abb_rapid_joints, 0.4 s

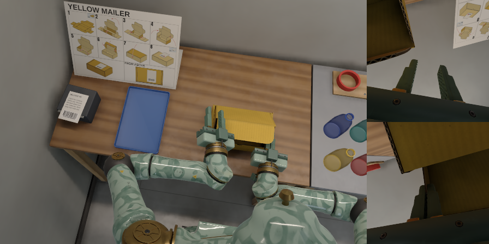R joints 49 27 -92 112 -4 -109 133, 492 -83 116, 98 -4 -18, 5 100 5, 2. L joints 54 32 -84 126 8 -122 99, 503 123 214, 98 14 -13, -7 89 45, 37. Torso joints 320. Base. Camera 87 168 1179, 36 5 -93, 15 -99 1
T_ROB_R: MoveAbsJ [49.0,27.2,-92.1,112.3,-4.0,-109.3,133.2], vmax, fine, tool0;
T_ROB_R: g_MoveTo 1.8;
T_ROB_L: MoveAbsJ [54.4,31.9,-84.1,125.6,8.5,-121.7,99.4], vmax, fine, tool0;
T_ROB_L: g_MoveTo 36.7;
Set_torso [320.2];
Set_base [0.0,0.0,0.0];

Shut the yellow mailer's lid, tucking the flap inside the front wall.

T_ROB_R: MoveAbsJ [49.0,27.2,-91.9,112.4,-3.6,-109.5,133.0], vmax, fine, tool0;
T_ROB_R: g_MoveTo 0.3;
T_ROB_L: MoveAbsJ [64.7,22.5,-77.2,123.5,37.2,-121.5,75.5], vmax, fine, tool0;
T_ROB_L: g_MoveTo 39.7;
Set_torso [319.0];
